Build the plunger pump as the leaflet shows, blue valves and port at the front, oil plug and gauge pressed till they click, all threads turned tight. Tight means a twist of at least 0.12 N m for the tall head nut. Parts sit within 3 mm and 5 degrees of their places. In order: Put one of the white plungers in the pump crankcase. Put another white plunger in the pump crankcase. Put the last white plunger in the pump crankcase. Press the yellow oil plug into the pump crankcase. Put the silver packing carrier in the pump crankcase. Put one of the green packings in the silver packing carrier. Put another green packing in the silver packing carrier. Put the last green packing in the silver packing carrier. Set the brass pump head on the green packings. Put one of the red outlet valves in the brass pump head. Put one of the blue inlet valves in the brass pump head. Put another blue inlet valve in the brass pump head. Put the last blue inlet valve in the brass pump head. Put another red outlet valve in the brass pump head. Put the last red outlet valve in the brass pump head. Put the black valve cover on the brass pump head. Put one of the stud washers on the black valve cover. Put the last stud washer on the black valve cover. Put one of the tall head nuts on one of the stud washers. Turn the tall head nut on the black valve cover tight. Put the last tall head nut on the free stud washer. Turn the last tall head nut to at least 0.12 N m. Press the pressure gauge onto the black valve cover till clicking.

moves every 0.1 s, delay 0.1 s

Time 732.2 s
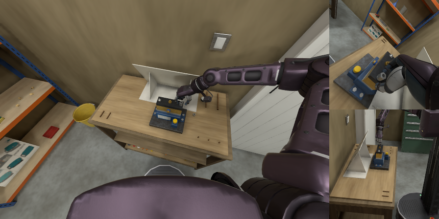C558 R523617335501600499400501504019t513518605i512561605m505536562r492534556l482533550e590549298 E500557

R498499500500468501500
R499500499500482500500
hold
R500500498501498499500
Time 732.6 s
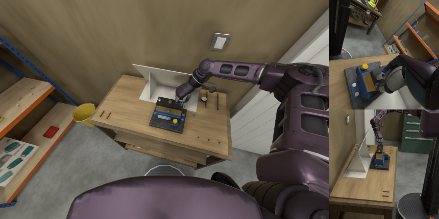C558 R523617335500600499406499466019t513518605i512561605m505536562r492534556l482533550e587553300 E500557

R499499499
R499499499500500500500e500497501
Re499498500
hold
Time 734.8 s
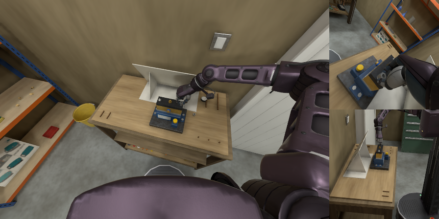C558 R523617335500600500400500508004t513529604i513555605m505537557r491534551l483533546e591547297 E500557

R499500500500519500500r500500498l500500498
R499499499500517499500t500508497i501491497m500500498r500500498
R499500499500517500500t500505498i501494498m500501498r500501498l500501499
R499500500500518500500m500501500r500501499
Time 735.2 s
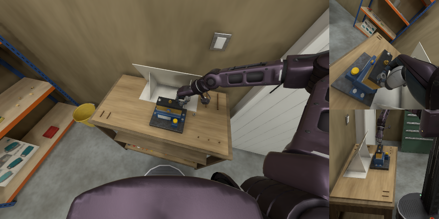C558 R523617335500600500407500537005t513529604i513555605m505537554r492534548l482533544e590537296 E500557

R499500499500518500500i501494499r500501500l500501501e484473504
R498500497499518500500m500500502r500501501
R498500498499518500500
R500499500500519500500t502507499
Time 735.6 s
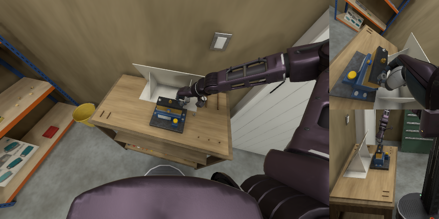C558 R523617334500600499420500559005t512528604i513555606m505537555r492535549l482534545e590534296 E500557

R500499500501519500500t503508498i501492498
R499499500501519500500t501505499i500494498
R499500500500520499500e504512500
R499500499500533499500
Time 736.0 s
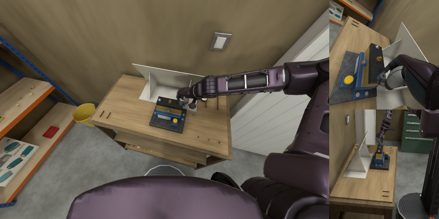C558 R523617335500600500436500577005t513529604i513555605m505537555r492535549l482534545e593542295 E500557

R498500500500549500500e487517514
R498500500500559500500t500506498i501493498e469509525
R498500500500563500500t500507498i501492498e451488533
R498500500500563499500t500509497i501491498m500500499r500500499l500501499e433466534
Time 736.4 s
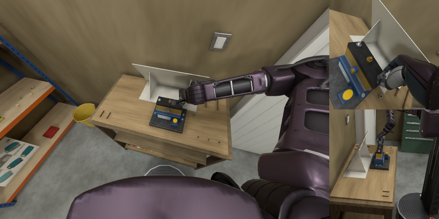C558 R522617335499600499499501600005t513528604i513554605m505537555r492535549l482534545e587547300 E500557

R499499500500562498500t501510497i502490498m500500498e422456527
R500499500500562498500t502512496i502489497r499501498l500501499e424460517
R500499500500561498500t501511497i501490497e436472508
R500498500500544499500t501504499i500496499r500499500e458485503
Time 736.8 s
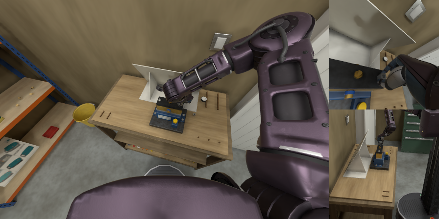C558 R522617335499600500582501557005t513528604i513553605m505537554r491536548l482535544e554531311 E500557

R500499500500520499500t500499500i500501500m500500501r501499501
Rt500497500i500503500
R500499499t500496500i500505500
Rt501491500i500507500m500500502r500500502l500498502
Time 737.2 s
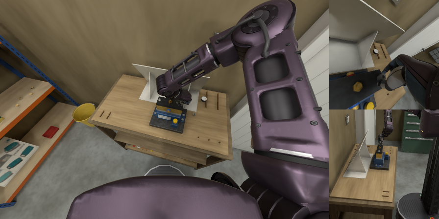C558 R522617335500600500591500542009t512525605i513556605m505537554r492535548l482535544e549529311 E500557

Rt500492500i500504500m500500505l500499503
Rt500495500m500500505r499499505l500499504
Rm500500505
Rr500499504l501499502
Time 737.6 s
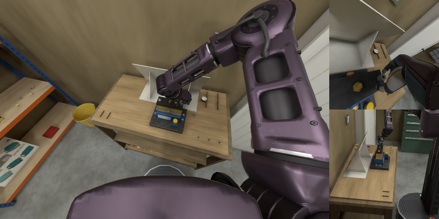C558 R522617335500600500591500542019t512518605i513561605m505537559r492534552l482534547e549529311 E500557

R499499499500499500500r500500502l501499502
R500500499500482500500m500500501e503491497
R500500499500460500500r500500501
R500500498500446500500l500500501
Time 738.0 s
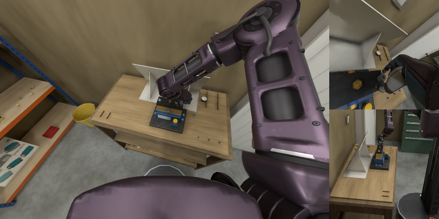C558 R522617335500600500583500556019t512517605i513561605m505537562r492534555l482533549e549528311 E500557

R500499497500442501500e545498489
R500500497500442501500e564516486
R500500498500442501500e575530480
R500500499500441500500e574534473
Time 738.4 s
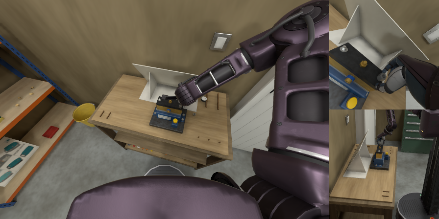C558 R522617335500600499516501599019t512517605i513561605m505537562r492534556l482533550e566527307 E500557

R501499500501442500500e560529470
R500500500500443501500e540515475
R499500499500443501500
R499499500500456502500e488469500
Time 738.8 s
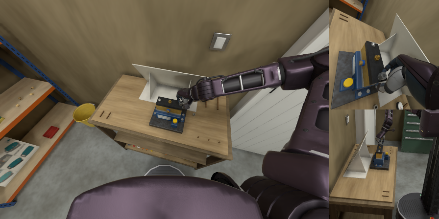C558 R522618334501600499439502579019t512517605i513561605m505537562r492534556l482533550e589538297 E500557

R499497502501472502500e483473504
R500498503501482501500e492490502
R500499502501485500500
R500500500500485500500e513521497
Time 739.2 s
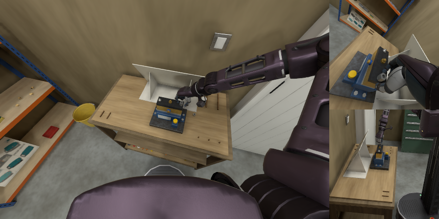C558 R523617335500600500413500548019t512517605i513561605m505537562r492534556l482533550e585529298 E500557

R499500499500484500500
R499500499500484500500
R499499499500480500500
R499499500500467499500
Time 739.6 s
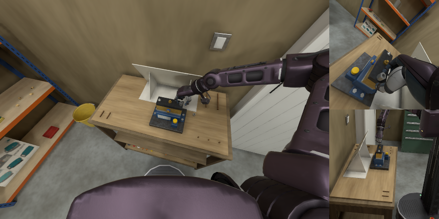C558 R522617335500600500404500528019t512517605i513561605m505537562r492534556l482533550e590538296 E500557

R500500500500456500500
R499500500500458501500
R499499499500468501500
R499499499500482500500e491503508
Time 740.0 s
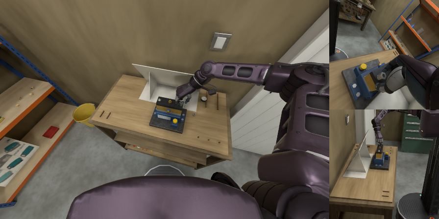C558 R523617335500600500403500474019t512517605i513561605m505537562r492534556l482533550e589551299 E500557

hold
R499500498
hold
hold
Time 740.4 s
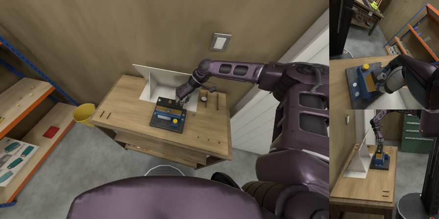C558 R523617335500600499406499465019t512517605i513561605m505537562r492534556l482533550e586552301 E500557

Rt500506500i500495500
hold
Rt500505500i500495500
Rt500505500i500495500
Rt500504500i500499500
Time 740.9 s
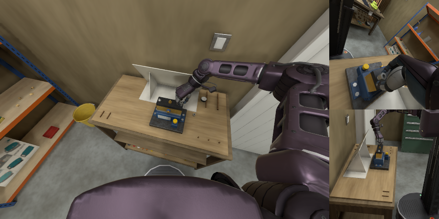C558 R523617335500600500406500465011t513523605i513557605m505537562r492534556l482533550e586552301 E500557

Rt500505500
Rt500505500
Rt500505500
Rt500502499i500495499
Rt501506498i501490498m500500499r500500498l500500499
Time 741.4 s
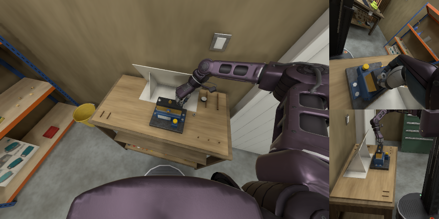C558 R523617335500600500406500465006t512529605i513557606m505537562r492534556l482533550e586552301 E500557

Rt501511496i502486496m500500497l500500498
Rt501512496i502486496r500500497l501500498
R499500500500513499500t502513496m500500497l501500498
R499500499501537499500m500500497r500500498l501500498e517485486
R499499499501545500500t501512496r500500498l500500498
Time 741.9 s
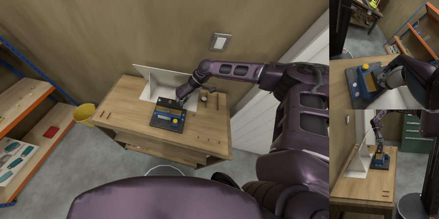C558 R523618335500600499404500471004t513529604i513554605m506537559r492534553l483533548e587552300 E500557

R499499499500534501500m500500497r500500498l500500498
R499500500500523501500
R499500500500519500500m500500498r500500498l500501498
R499500499500518500500m500500498r500500498e493474501
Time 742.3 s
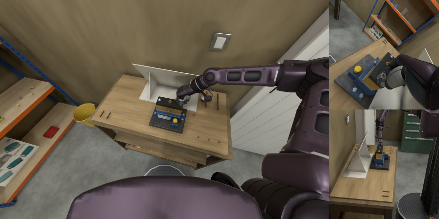C558 R523617335500600500402500520004t513529604i513554605m506537555r492534551l482533546e592544296 E500557

R499500500500517500500
R499500500500518500500e482467505
R499500499500518499500m500501499r500501499l500501499e488479503
R498500498499518500500e503501498
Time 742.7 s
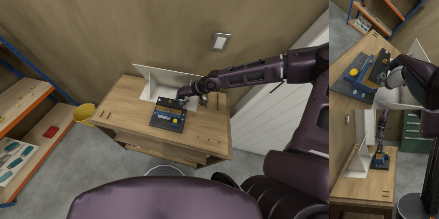C558 R523617335500600500410500544004t514529604i513554605m506537554r492534549l482534544e587533297 E500557

R499500499500518500500
R499500500501519500500
R499500500501520500500i502487496r499501499
R499500500500519500500
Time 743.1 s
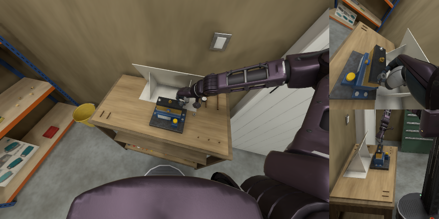C558 R522617335500600500424500565005t513529604i513554605m506538553r492535548l482535543e591538295 E500557

R499500500500520500500
R499500500500534499500e497514506
R499500500500550500500
R498500500500560500500e468507526
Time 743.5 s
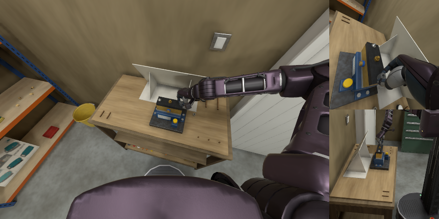C558 R522617335501600499451501587005t513529604i513554605m506538553r491535547l482535543e592545296 E500557

R498500500500562500500e450484533
R498500500500562499500e430463534
R499500501500563498500e422455527
R500499501500563498500e425461516
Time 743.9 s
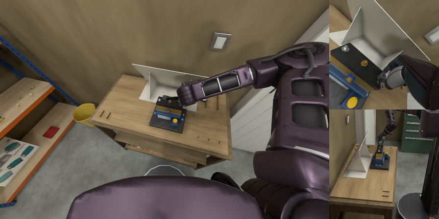C558 R522617334498600499533501594005t513529604i513554605m506538553r491535547l482535543e574541307 E500557

R500499500500560498500t500510497i501490497r500501500e437474508
R500499500500540499500t500504499i500496499
R500499500500518499500t500499500i500501500r500499500e484495501
Rt501497500i501503500r500499500
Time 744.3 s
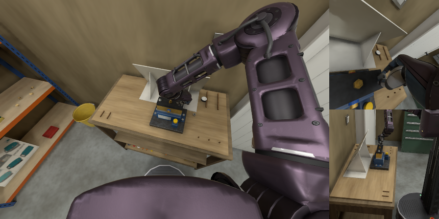C558 R522617335500600500589500545005t512528605i513554605m506538553r491536547l482535543e551530312 E500557

Rt501496500i500505500
Rt501490499i500508500m500499504r500500503l500499503
Ri499504500m500500505r500499503
Rt500495500m500500505l501498503
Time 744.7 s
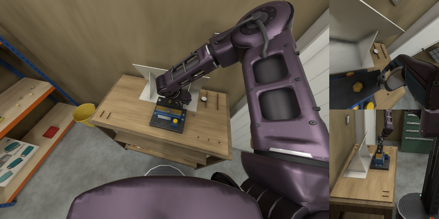C558 R522617335500600500591500542014t513522605i513560605m506538554r491535548l482534544e549530312 E500557

R499500499500497500500m500500505r500499504l501499504
R500500498500479500500e503489496
R501499498500458500500m499499503r500500503
R500499498500446500500r500500502l500500501
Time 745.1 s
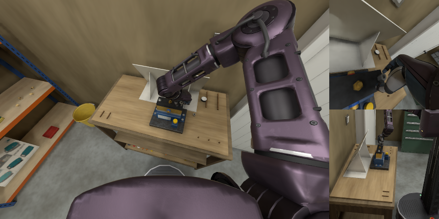C558 R522618335500600500586500551020t513517605i512561605m506537560r491533553l482533549e549528311 E500557

R500500498499442500500l500500501e547501490
R500500498499442501500m500500501e565519486
R500500498500442501500e577531479
R501500499501442501500e572534472
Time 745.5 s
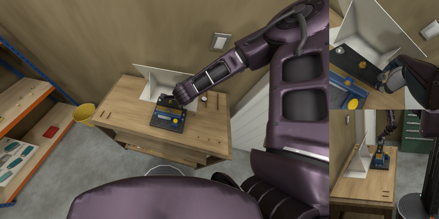C558 R522617335500600499524501597019t513517605i512561605m505536562r492533555l482533550e567528307 E500557

R501500499501442501500e557529470
R500500499500442500500e539513475
R499499499500445501500
R498498501500457502500e486468501
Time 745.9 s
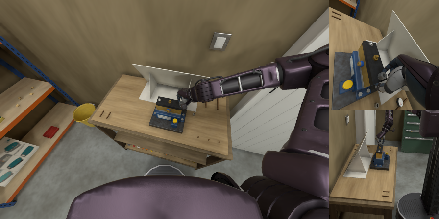C558 R522618334502600499445502584019t513517605i512561605m505536562r492533555l482533550e589538297 E500557

R499497503501473501500e483474504
R500499503501483500500e493491502
R500499502500485500500
R500500500500485501500e514521497
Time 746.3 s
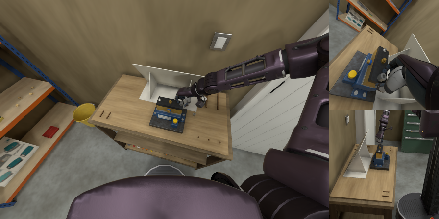C558 R523617335501600500414501550019t513517605i512561605m505536562r492533555l482533550e585529297 E500557

R499499499500484501500
R499500499500485500500
R499500499500480499500
R499500500500467499500
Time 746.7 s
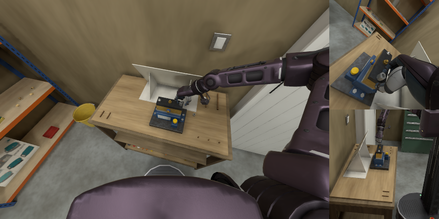C558 R523617335500600500405500531019t513517605i512561605m505536562r492533555l482533550e590539296 E500557

R500499500500456500500
R499499499500458501500
R498499499500468501500
R498500499500483500500
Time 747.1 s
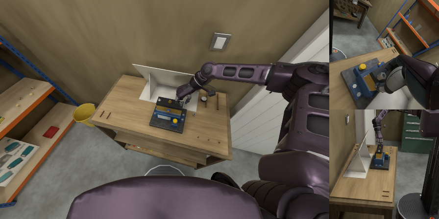C558 R523617335500600500402500480019t513517605i512561605m505536562r492533555l482533550e589551299 E500557

hold
hold
R500499499500500500500
hold
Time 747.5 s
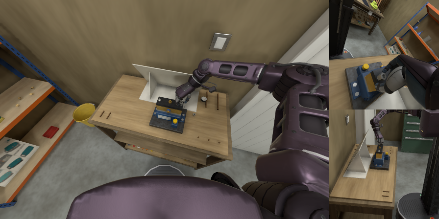C558 R523617335500600500406500465019t513517605i512561605m505536562r492533555l482533550e587553301 E500557

hold
Rt500505500i500495500
hold
Rt500505500i500495500
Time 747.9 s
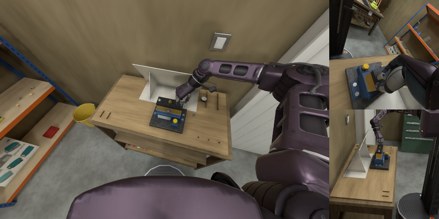C558 R523617335500600499406500465016t513520605i512559605m505536562r492533555l482533550e587553301 E500557

Rt500505500i501494500
R499500499i500499500
Rt500504500
Rt500505500
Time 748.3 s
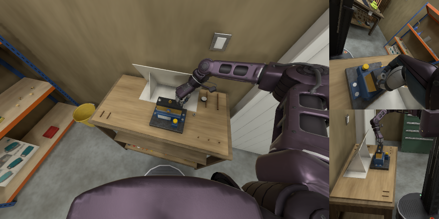C558 R523617335500600500406500465009t513526605i513557606m505537562r492533555l482533550e587553301 E500557

Rt500505500
Rt500505500
Rt500503499i501494499
Rt500507497i501489497m500500498r500501499l500500498
Rt501512495i502485495m500500497r500500497l501500498
R499500499501513499500i502486496
R499500499501536499500m500500497r500500498l501500498
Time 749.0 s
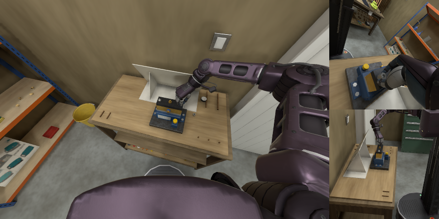C558 R523617335500600499406500465005t513529604i513555605m505537561r492534554l482533549e587553301 E500557

R499499499500545500500i502488497r500500498e517477485
R499499499500534501500m500500497r500500498l500500498
R499499499500523500500
R499500499500518500500i501487496m500500497r500500498l500500498
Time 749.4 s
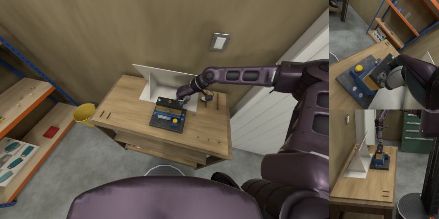C558 R523618335500600500401500513004t513529604i513555605m505537558r492534551l483533546e592546297 E500557

R499500500501517500500e495477500
R499500500501517500500
R499500500500518500500m500501498r500501498l500501499e481466506
R499500499499518500500e485475504
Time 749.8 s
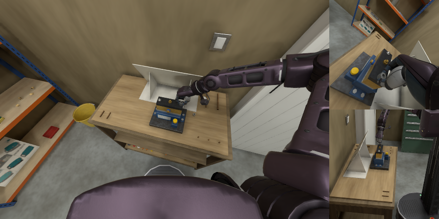C558 R523617335500600501407500538004t514529604i513555605m505537555r492533549l482533545e590537297 E500557

R498500498499518500500
R498500498499518500500
R500499500500519500500
R499499500501520500500t502512496r500501499l500501499
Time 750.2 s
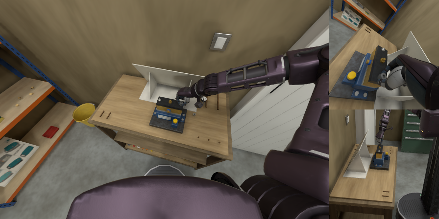C558 R522617334500600499420500559005t512529604i513554605m505538553r492534548l482534544e590535296 E500557

R499500500501520500500
R499500500500521500500e503513500
R499500500500534499500
R499500500500550499500e483516516
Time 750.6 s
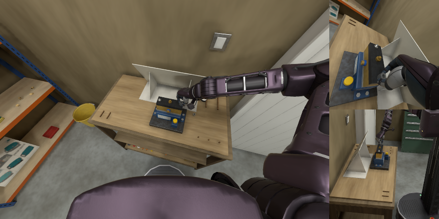C558 R522617335500600500440500580005t514529604i513554605m505538553r492535547l482535543e593543295 E500557

R498499500500560500500e467508526
R498500500500563500500e450487533
R498500500500562499500e433465533
R499499500500562498500e422454526
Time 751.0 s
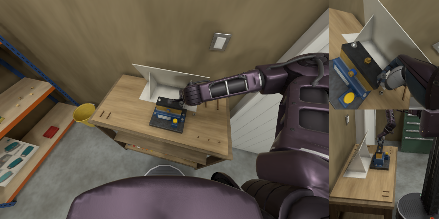C558 R522618335499600499523501597005t514529604i513554605m505538553r492535547l482535543e574541307 E500557

R500499501500563498500e424459516
R500499501501560498500t500510497i501491498r500501500e437474508
R500499500501541499500t500504499i500497499e462487503
Rt500499500i500501500r500499500
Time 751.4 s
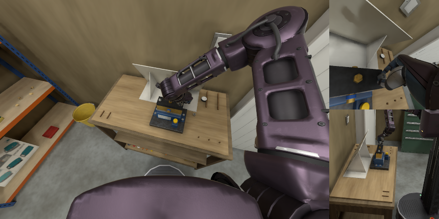C558 R522617335500600501587500549005t513528604i513554605m505538553r492536547l482535543e550530312 E500557

R501499499499504500500t501497500i500503500r500499500
Rt501496500i500505500
Rt500491500i500507500m500500503r500499502l500499502
Ri500503500m500500505r500499505l500499504
